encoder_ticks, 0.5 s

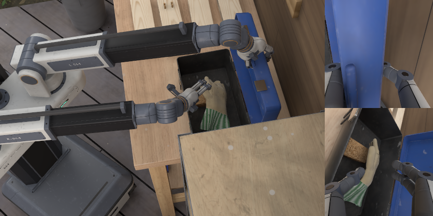R joints -40 91 245 43 -61 -50, 562 446 1043, 0 78 -63, 20 62 76, 52, tips 0 -36 145, 12 33 147, -12 33 147. L joints 30 107 278 -14 -75 -163, 715 614 1180, 34 45 -82, 57 59 57, 9, tips 0 -2 144, 12 -28 145, -12 -29 145. Torso joints 673. Camera 1050 -245 2496, -34 34 -88, 80 59 -8
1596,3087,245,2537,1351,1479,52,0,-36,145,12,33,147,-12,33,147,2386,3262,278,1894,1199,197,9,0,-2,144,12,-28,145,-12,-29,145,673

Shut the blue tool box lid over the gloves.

1659,3129,168,2641,1331,1333,50,0,-34,145,12,33,146,-12,33,147,2386,3261,276,1893,1202,198,0,0,-5,143,12,-28,145,-12,-26,145,673
